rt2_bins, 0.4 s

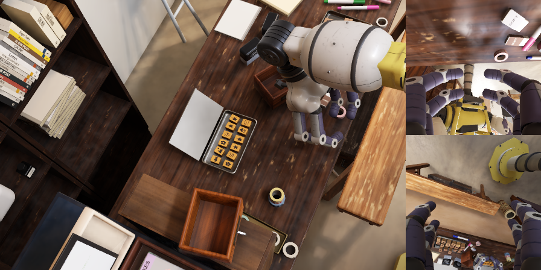R 550 -60 202, 7 16 -98, -93 37 0, 202, tips 29 -117 235, 29 116 235, -29 116 235, -29 -116 235. L 615 418 86, -47 -37 -80, 65 -76 -2, 49, tips 29 38 212, 29 -37 212, -29 -37 211, -29 37 211. Camera 200 794 1279, 40 0 -92, -29 -95 -12

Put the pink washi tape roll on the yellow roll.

0 128 128 128 128 128 128 0 128 128 128 128 128 128 128 128 128 128 128 128 161 82 115 128 129 129 192 128 128 128 128 128 128 128 128 128 128 128 128
